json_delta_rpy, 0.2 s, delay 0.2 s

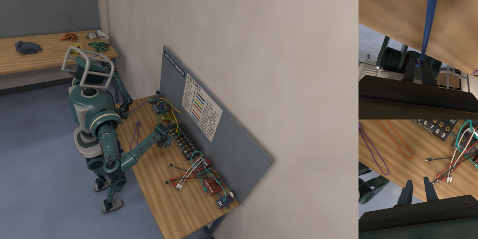R 314 -414 286, 21 20 -96, 69 -73 0, 27. L 183 96 40, -64 -28 -71, 40 -91 0, 16. Base. Camera -137 -1104 1344, 44 56 -70, 85 -51 13

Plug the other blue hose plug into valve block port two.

{"left": {"position": {"x": 17.6, "y": -18.7, "z": 35.7}, "rotation": {"roll": 0.4, "pitch": -8.4, "yaw": -3.5}, "grip": 0.00}}
